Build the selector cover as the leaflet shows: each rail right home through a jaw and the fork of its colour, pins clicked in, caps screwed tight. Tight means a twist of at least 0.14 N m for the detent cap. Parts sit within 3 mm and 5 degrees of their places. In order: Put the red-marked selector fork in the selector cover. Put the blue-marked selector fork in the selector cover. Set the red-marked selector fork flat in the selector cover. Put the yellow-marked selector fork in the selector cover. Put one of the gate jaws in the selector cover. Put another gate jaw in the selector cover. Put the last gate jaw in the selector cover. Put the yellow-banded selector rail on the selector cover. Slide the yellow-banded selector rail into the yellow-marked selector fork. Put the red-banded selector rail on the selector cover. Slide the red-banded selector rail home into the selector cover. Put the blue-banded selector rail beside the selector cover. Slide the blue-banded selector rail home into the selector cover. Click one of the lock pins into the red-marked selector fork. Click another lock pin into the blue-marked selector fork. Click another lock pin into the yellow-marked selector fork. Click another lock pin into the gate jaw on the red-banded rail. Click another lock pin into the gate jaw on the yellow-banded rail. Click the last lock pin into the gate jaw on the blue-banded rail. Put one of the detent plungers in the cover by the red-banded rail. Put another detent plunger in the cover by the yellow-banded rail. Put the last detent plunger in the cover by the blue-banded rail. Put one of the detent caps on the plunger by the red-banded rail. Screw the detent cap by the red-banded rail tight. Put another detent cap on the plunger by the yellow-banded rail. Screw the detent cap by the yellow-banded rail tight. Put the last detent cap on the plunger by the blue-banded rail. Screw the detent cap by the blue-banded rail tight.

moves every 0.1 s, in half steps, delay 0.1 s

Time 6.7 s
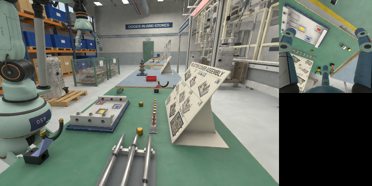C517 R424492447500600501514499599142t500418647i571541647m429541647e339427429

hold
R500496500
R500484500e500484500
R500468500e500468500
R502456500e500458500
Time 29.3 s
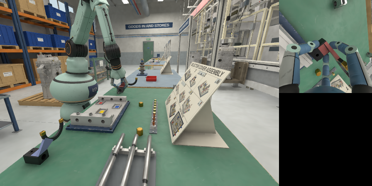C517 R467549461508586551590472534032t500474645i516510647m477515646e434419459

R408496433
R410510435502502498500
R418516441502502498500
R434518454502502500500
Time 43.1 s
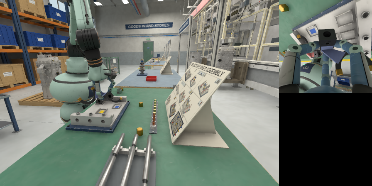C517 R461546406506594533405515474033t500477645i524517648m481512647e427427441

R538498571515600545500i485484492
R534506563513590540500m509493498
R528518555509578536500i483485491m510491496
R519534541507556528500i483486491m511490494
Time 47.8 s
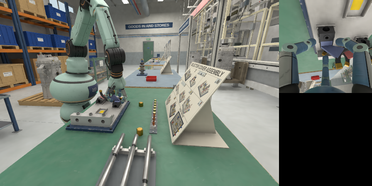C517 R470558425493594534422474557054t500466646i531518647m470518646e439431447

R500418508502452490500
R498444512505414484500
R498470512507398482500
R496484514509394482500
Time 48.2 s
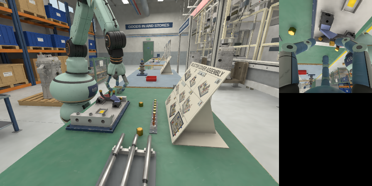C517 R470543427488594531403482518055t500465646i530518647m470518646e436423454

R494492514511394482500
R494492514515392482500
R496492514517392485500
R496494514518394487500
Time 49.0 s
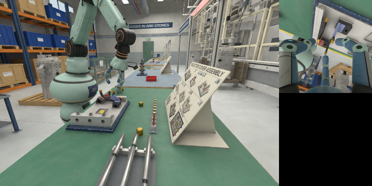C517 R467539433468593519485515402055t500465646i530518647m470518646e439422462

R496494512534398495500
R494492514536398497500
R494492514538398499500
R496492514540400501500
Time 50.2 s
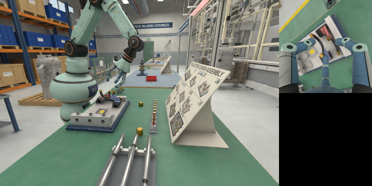C517 R463543440444583504578551537055t500465646i530518647m470518646e448427466

R498518500
hold
hold
hold
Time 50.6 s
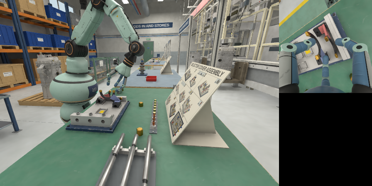C517 R463546440444583504577551539055t500465646i530518647m470518646e449429465

R494508504500502498500t500511500i490494500m510494500
R486516506
R484520505500502498500t500502500i498499500m501499500
R484520503498502498500t500507497i490494496m509494496
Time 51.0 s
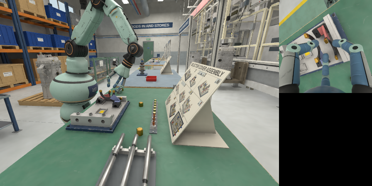C517 R460549441445583504578550538037t500473646i523513647m477514647e449429465

R484520503t500504500i497498500m503498500
R486520504500502500500t500509498i489493496m511494496
R486520502t500515494i481489490m519489490
R490516502t500501500i497499500m502499500
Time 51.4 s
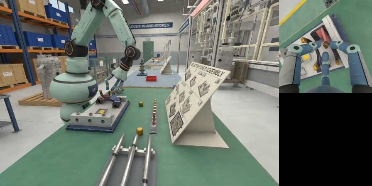C517 R457553441445583505579550537012t500484643i511506642m489507642e450430464

R494508500t500493504i509506505m491505505
Rt500491504i512508506m488507506
R498502500t500495502i508504503m493504503
Rt500499500i503501500m498501501
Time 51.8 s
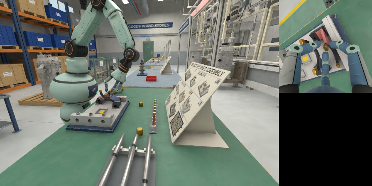C517 R456555441445583505579550537031t500476647i520512647m480512647e450430463

hold
Ri499500500
R502500500
hold
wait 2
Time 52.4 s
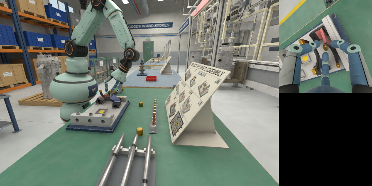C517 R457555441445583505579550537031t500477647i520512647m479512647e450430464

Rt500505500i495497500m505497500
hold
Rt500505500i495497499m505497499
Rt500505500i495497499m506497499
Rt500505500i495497500
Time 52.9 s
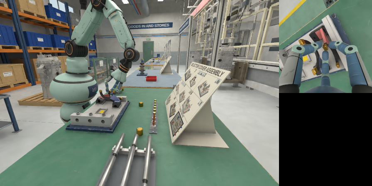C517 R457555441445583505579550537017t500483647i514508647m485508647e450430464

R500502500t500505500m504498500
Rt500500499i496497500m504498500
Rt500499499i495497499m504498500
Rt500503499i498499499m501499500
R500500500t500512496i489494494m510494494
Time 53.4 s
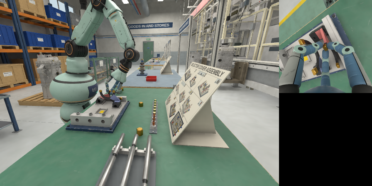C517 R457555441445583505579550537011t500484647i510506647m489506647e450431463

Rt500520491i480489486m519489486
Rt500523487i474485480m525486481
R500498502500498496500
R498492504498494488500i474485480m523485482
R494488504497494484500i473485479m519487485
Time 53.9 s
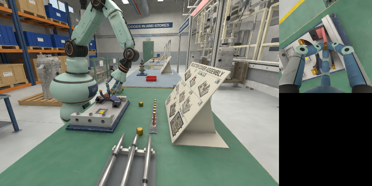C517 R456554441448586503580547538002t500490645i509506647m496502643e449428464

R492486504497496482500m516491487
R494486504497498480500
R492488502497498480500t500517490i474483479
R490488502499500480500
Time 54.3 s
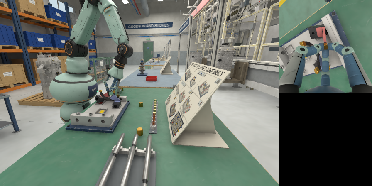C517 R454553442461592500585536539002t500490645i509506646m495502643e442421467

R488490502499500480500
R488490502497500480500
R486492504497500480500i474482478m516492488
R486492504497500480500
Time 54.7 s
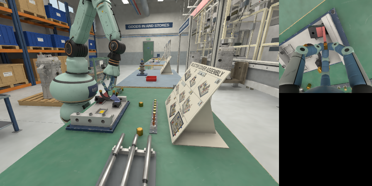C517 R452551442475597498589524539002t500490645i509506646m495502643e434415469

R484494503497502480500
R482496503497500480500
R480498503499500480500
R478502505499500480500t501517490i476481478m516492488
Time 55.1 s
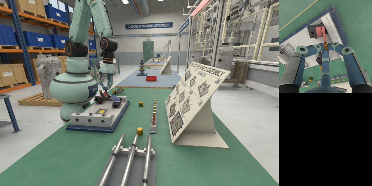C517 R449550443490599496592510539002t500490645i509507646m495503644e427410471

R478504505499500482500
R482506505498500488500t501515491m517491488
R486508504
hold
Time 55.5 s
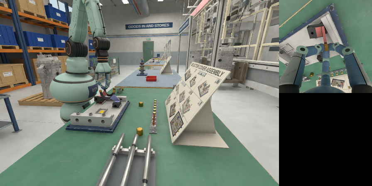C517 R447549443500600494592502539002t500491644i509508646m495505643e422408472

hold
R496506500
R500500498
R502494498500500502500t501515492i476478478m516492489
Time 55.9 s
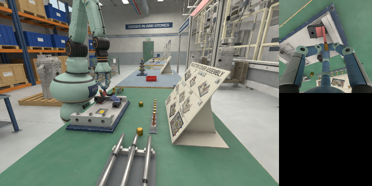C517 R448549442500600495592502539002t500491644i509507646m495504643e422408472

R502490498500498502500
R504488498502494500500t501511494i481482484m509497495
R502488498504490500500t501513492i478482481m510497494
R500490498506486500500t501516491i475480478m512496493
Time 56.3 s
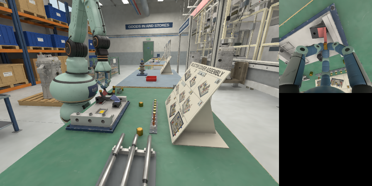C517 R448547442499600496590502543002t500489646i509505646m496503643e421408473

R500494498508482500500t501519489i473480476m514494491
R500498498508480500500t502519489m513494491
R500498500508480500500t502519489i475480477
R500498498508482498500t502519489m512495492
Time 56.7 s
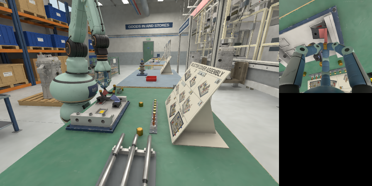C517 R448547442500600502583499555002t500489646i509505645m496503643e421408472

R498498498508482498500t502519489
R498498498508480500500t502519489m512495493
R500496498508482500500t502519488
R500498498508482498500t502519488i475479476m511495493
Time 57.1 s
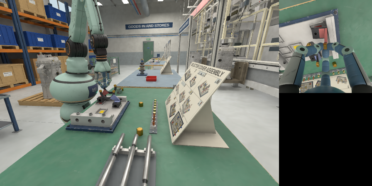C517 R448547442500600508575495566002t500489646i509505645m496503643e421409469

R500498500508484498500t502520488
Rt502519488i476480477
Rt502519488m511496493
Rt502520488i476479476
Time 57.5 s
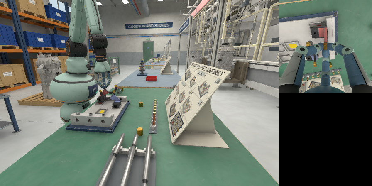C517 R448547442500599511570492571002t500489645i509505645m496503643e422409468

Rt502520488i475479476m510496494
R500498500500498500500t502520488i476479477
R498500500498496504500t502519488
R496500500496492508500t502520488
R496500500494490510500t502517490i479480480m506498497
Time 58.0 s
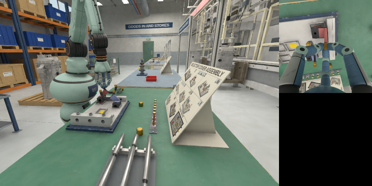C517 R448547442497599510567495574002t500489645i509505645m496503643e422409469

R498502500494492510500t502514493i483483485m502501500
Rt502516491i480481482m505499498
Rt502518489i476479476m508497495
R498498498500500502500t502520487i474478474m511495493
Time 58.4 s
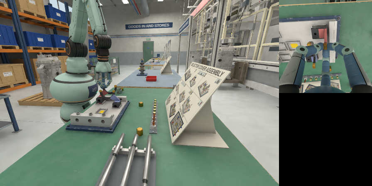C517 R447547442492599507565500576002t500488646i508505645m496504644e423410469

Rt502520488m510495494
R500498500t502520488i477479477
Rt502519489
R496498502t502519488m509496494
R492498502t502520488m509496495
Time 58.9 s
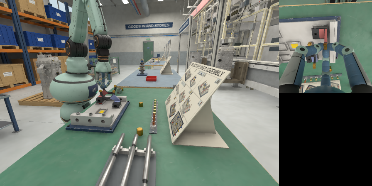C517 R447547441492599507565500576002t500489646i508505645m496503644e423410469

R492496502t502520488i476478477m508496495
R492496502t502520488
R494498500t502519488i477478477
R498502500t502519488
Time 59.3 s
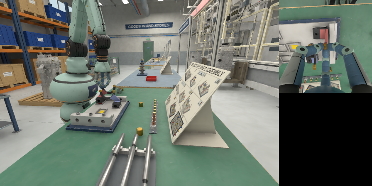C517 R445547442492599507565500576002t500489646i508505645m496503644e423409469

R500506500t502520488m507496496
R500506500t502520488
R502504500500498504500t502519488
R506500498498496506500t502519488
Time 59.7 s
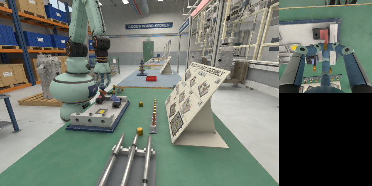C517 R445549442491599507565500576002t500489646i508505645m496503644e424410468

R508500498498496508500t502520488m507497496
R506502498498498510500t502520488
R506504502496498508500t502520488m506497497
R506504508492500506500t502520488
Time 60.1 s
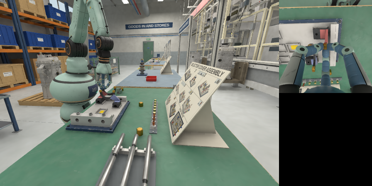C517 R447549441485599505563506578002t500489646i508505645m496503644e427412468

R506506510490500506500t502520488
R504506510490500506500t502520488
R502504508494500506500t502520488
R500504504t502520488
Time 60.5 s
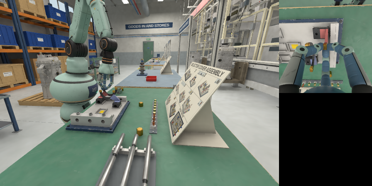C517 R448550443481598498562513577002t500489646i508505645m495503644e429412471

Rt502520488
Rt502520488i478478478
Rt502520488
R498500500t502520488
R498494500t502520488
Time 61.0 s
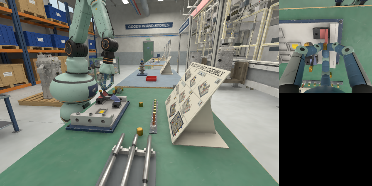C517 R448550443480598498562514577002t500488646i508505645m495503644e429412471

R498494496t502520488
R498496492t502520488
R500500494t502520488
R500502498498500500500t502520488
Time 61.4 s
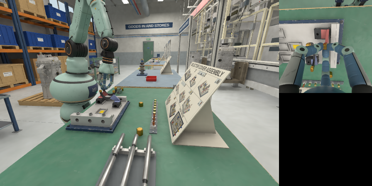C517 R447550442481598498562514577002t500488646i508505645m495503644e429412470

R500502502t502520487m506497497
R500504504t502520487
R500506506t502520487
R500506506t502521488
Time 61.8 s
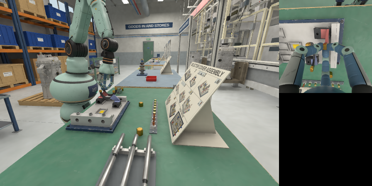C517 R448550442481598497562515577002t500488646i508505644m495503644e429412470

R498506504t502521488
Rt502521488i479478479
Rt502521487
Rt502521487
Rt502521487
R498502502t502521487m505497497
R498498502t502521487
R498494500t502521487
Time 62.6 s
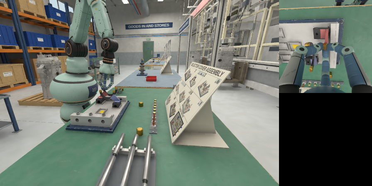C517 R448550443481598497562515577002t500488646i508505645m495503644e429412471

R498490500t502521487
R500490498t502521487
R500494494498500500500t502521487
R500496490496500502500t502521487
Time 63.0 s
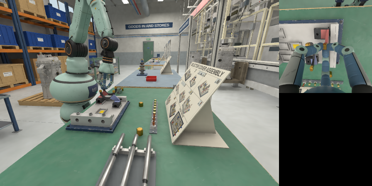C517 R447549442481598497562515577002t500488646i508505645m495503644e428411471

R500496490494500502500t502521487
Rt502521487
Rt502521487
Rt502521487
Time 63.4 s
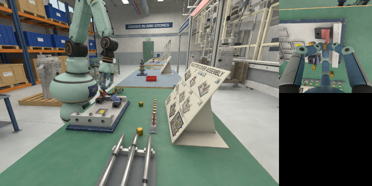C517 R447549441480598494562517577002t500488646i508505645m495503644e428411471

Rt502521487
Rt502521487
R498500500500498500500t502521487
R498502502t502521487i480478480
R498504504500498500500t502521487
R500506502t502521487
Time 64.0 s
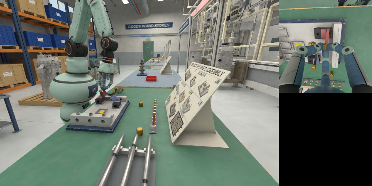C517 R447549441481598494561517577002t500488646i508505645m495503644e429411471

R500506504498498502500t502521487
R498508506496500502500t502521487
R498508508496500502500t502521487
R500508508496500502500t502521487
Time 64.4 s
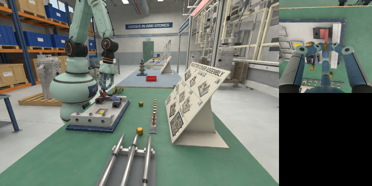C517 R447550442480598492560519577002t500489645i508505645m495503644e430412472

Rt502521487
Rt502521487
Rt502520488m505496497
Rt502520488
Rt502520488
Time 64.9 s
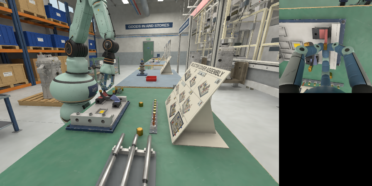C517 R448551443480597490560520577002t500489645i508506645m495503644e430412472

R498500500t502520488
R498496502t502520487
R500496506t502521487
R502498510t502521488
R502500508t502521488
R500500504t502521487
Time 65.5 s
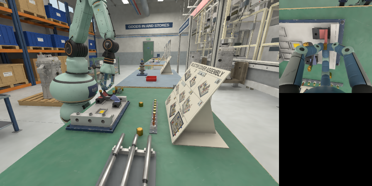C517 R448551444480597490560520577002t500489646i508505645m495503644e430412473

R498500498t502521487
R498500494t502521487
R498500492t502521487
R498498494500500500500t502521487
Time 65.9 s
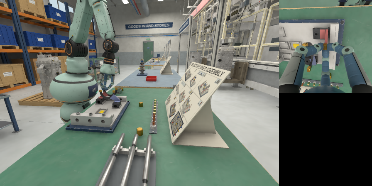C517 R448551444480597491560520577002t500489646i508505645m495503644e430412472

R500498496t502521487
Rt502521487
Rt502521487
Rt502521487
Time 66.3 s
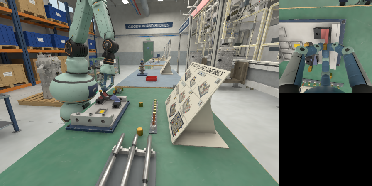C517 R448551443480598491560520577002t500489645i508506645m495503644e430412472

R498502498t502518489i482480483m505497497
Rt501508496i492492494m502499499
Rt500499500i501500500m499500500
Rt500497500i502501500m497501500
Rt500495500i504501500m496502500
Rt500487500i511505500m486508501
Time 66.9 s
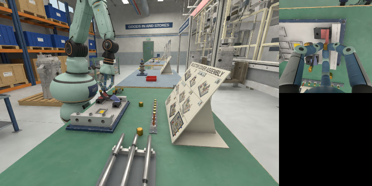C517 R447551443480597491560520577009t500485646i510508645m492505644e431412472

R500500500t500490501i514505501m486507502
Ri510504501m490505502
R500498500i504501501
R500482500
